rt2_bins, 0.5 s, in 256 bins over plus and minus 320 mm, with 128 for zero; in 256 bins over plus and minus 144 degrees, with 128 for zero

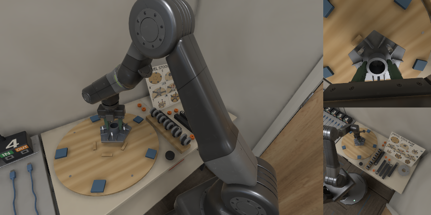R 553 258 115, 0 0 -100, -38 -92 0, 49. Base. Camera 14 311 641, 69 -39 -61, -43 -90 9

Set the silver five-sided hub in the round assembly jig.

0 128 139 116 128 128 128 175 128 128 128
